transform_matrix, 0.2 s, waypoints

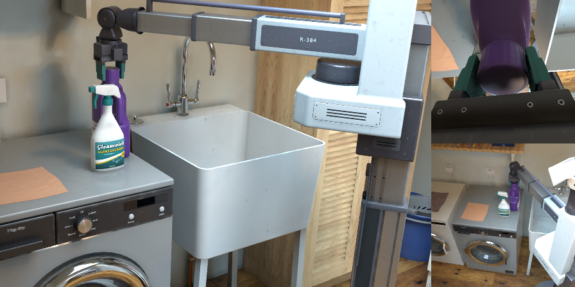R 773 -23 264, 0 0 -100, -57 -82 0, 57. Base. Camera -58 1784 723, 24 -92 -32, -96 -27 5
matrix: 0.821 -0.571 0.004 0.773 -0.571 -0.821 0.000 -0.023 0.003 -0.002 -1.000 0.264; gripper: 0.057
base: 0.000 0.000 0.000

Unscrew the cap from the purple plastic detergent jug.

matrix: 0.821 -0.571 0.006 0.774 -0.571 -0.821 0.001 -0.023 0.004 -0.004 -1.000 0.266; gripper: 0.047
